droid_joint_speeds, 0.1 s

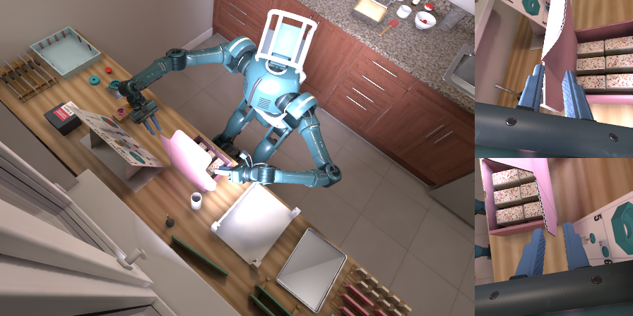R joints 94 24 -74 44 -64 94 -72, 606 -131 263, -7 60 -80, 99 14 1, 24. L joints 86 67 -72 103 -61 53 -71, 517 197 291, 40 -74 -54, -84 -7 -53, 24. Torso joints 373. Base. Camera 887 500 1357, -39 -25 -89, -74 66 14

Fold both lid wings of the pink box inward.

[0.00, 0.00, 0.00, 0.01, 0.00, 0.00, 0.01, 0.78, 0.17, -0.24, -0.11, -0.47, 0.02, 0.63, 0.38, 0.78, 0.000, 0.000, 0.000, 0.00]
